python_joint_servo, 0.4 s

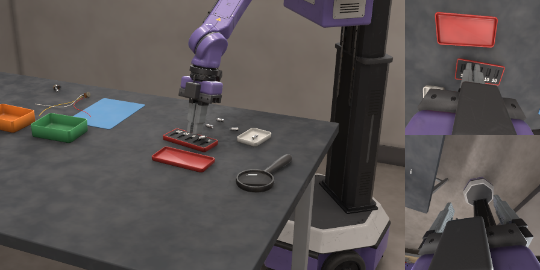R joints 142 6 62 90 116 92 -143, 422 40 309, 0 0 -100, 0 -100 0, 94. L joints 105 5 -40 60 60 -51 7, 622 519 49, 20 17 -96, 64 -77 0, 7. Torso joints 716. Camera 943 1837 628, -23 -89 -40, -97 25 0
right.servo_j([2.473, 0.104, 1.075, 1.577, 2.023, 1.600, -2.499])
right.gripper.move(0.094)
left.servo_j([1.838, 0.085, -0.704, 1.045, 1.056, -0.887, 0.129])
left.gripper.move(0.007)
torso.move(0.716)

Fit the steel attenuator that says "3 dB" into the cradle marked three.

left.servo_j([1.852, 0.090, -0.690, 1.065, 1.054, -0.874, 0.065])
left.gripper.move(0.022)
